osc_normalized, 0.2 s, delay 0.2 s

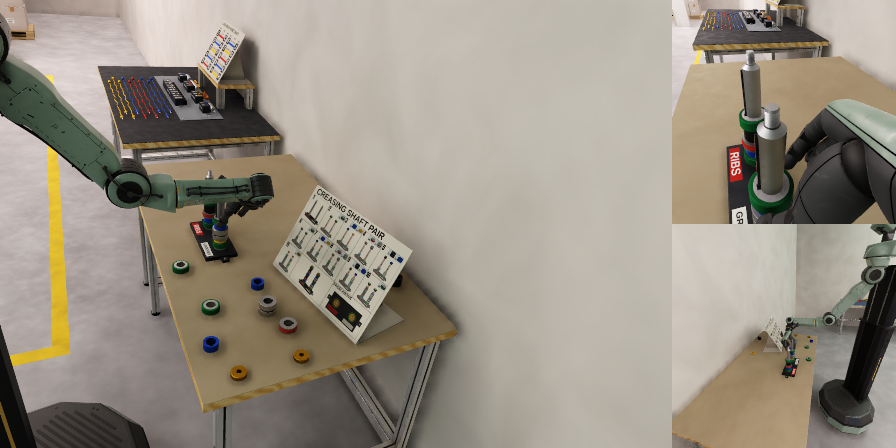R 607 -176 135, -19 49 -85, 93 35 -1, 37, tips 20 18 149, 19 95 150, 8 54 80, -14 51 71. Base. Camera -476 -1008 947, 80 33 -51, 45 -89 13

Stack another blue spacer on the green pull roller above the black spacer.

[-0.120, -0.285, -0.026, -0.003, -0.002, -0.211, 0.32, 0.000, 0.000, 0.000, 0.000, 0.000, 0.000, 0.000, -0.006, 0.016, 0.003, -0.005, 0.011, 0.000, 0.000, 0.000]
